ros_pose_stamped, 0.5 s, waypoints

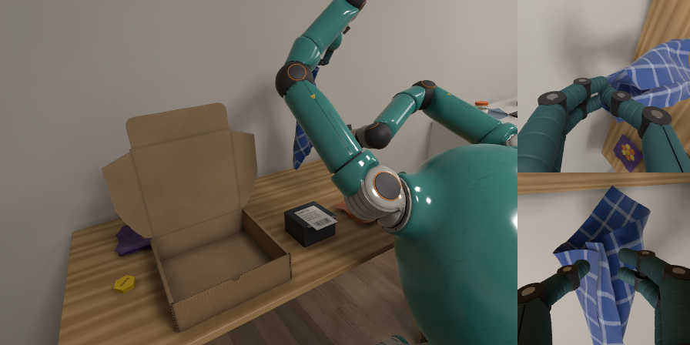R 480 132 1036, 94 15 -31, -16 99 0, 29, tips 0 -24 145, 12 23 146, -12 23 146. L 558 137 1301, 73 13 -67, -62 -28 -73, 0, tips 0 4 145, 12 -4 147, -12 -7 146. Base. Camera -398 628 1362, 89 -25 -39, -30 -95 -9
right_pose: {position: {x: 0.4800, y: 0.1324, z: 1.0362}, orientation: {x: -0.065, y: 0.806, z: 0.048, w: 0.587}}
right_gripper: {position: 0.0294}
right_thumb: {thumb_x: 0.0000, thumb_y: -0.0237, thumb_z: 0.1451}
right_index: {index_x: 0.0115, index_y: 0.0230, index_z: 0.1465}
right_middle: {middle_x: -0.0115, middle_y: 0.0225, middle_z: 0.1464}
left_pose: {position: {x: 0.5578, y: 0.1367, z: 1.3008}, orientation: {x: -0.748, y: 0.525, z: -0.287, w: 0.287}}
left_gripper: {position: 0.0000}
left_thumb: {thumb_x: 0.0000, thumb_y: 0.0044, thumb_z: 0.1453}
left_index: {index_x: 0.0115, index_y: -0.0038, index_z: 0.1468}
left_middle: {middle_x: -0.0115, middle_y: -0.0068, middle_z: 0.1455}
base: {forward: 0.0000, left: 0.0000, turn_left: 0.000}

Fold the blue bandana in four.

right_pose: {position: {x: 0.4995, y: 0.1356, z: 1.0278}, orientation: {x: -0.045, y: 0.807, z: 0.033, w: 0.588}}
right_gripper: {position: 0.0297}
right_thumb: {thumb_x: 0.0000, thumb_y: -0.0238, thumb_z: 0.1449}
right_index: {index_x: 0.0115, index_y: 0.0235, index_z: 0.1464}
right_middle: {middle_x: -0.0115, middle_y: 0.0226, middle_z: 0.1464}
left_pose: {position: {x: 0.5578, y: 0.1366, z: 1.3010}, orientation: {x: -0.748, y: 0.525, z: -0.287, w: 0.287}}
left_thumb: {thumb_x: 0.0000, thumb_y: -0.0234, thumb_z: 0.1271}
left_index: {index_x: 0.0115, index_y: 0.0196, index_z: 0.1343}
left_middle: {middle_x: -0.0115, middle_y: 0.0129, middle_z: 0.1353}
